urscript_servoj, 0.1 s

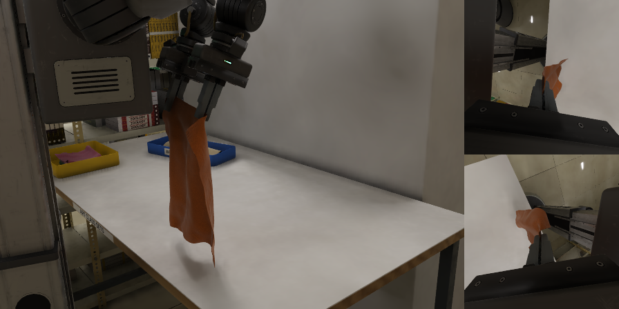R joints 114 12 -105 140 -51 29 122, 237 -99 337, -42 -3 -91, -90 -14 42, 2. L joints 115 8 -109 144 -41 18 144, 207 67 325, -41 -8 -91, 90 12 -42, 2. Torso joints 858. Base. Camera 22 -938 514, 29 91 -29, 95 -32 -4
servoj([1.9934, 0.2139, -1.8364, 2.4394, -0.8924, 0.5003, 2.1340]) # right
rq_move(251) # right
servoj([2.0081, 0.1397, -1.8958, 2.5064, -0.7111, 0.3079, 2.5147]) # left
rq_move(250) # left
set_torso([0.858])
set_base([0.000, 0.000, 0.0000])

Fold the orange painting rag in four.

servoj([1.9914, 0.2137, -1.8348, 2.4441, -0.8902, 0.4994, 2.1404]) # right
rq_move(255) # right
servoj([2.0033, 0.1418, -1.8963, 2.5045, -0.7083, 0.3108, 2.5124]) # left
rq_move(255) # left
set_base([0.000, 0.000, -0.0001])
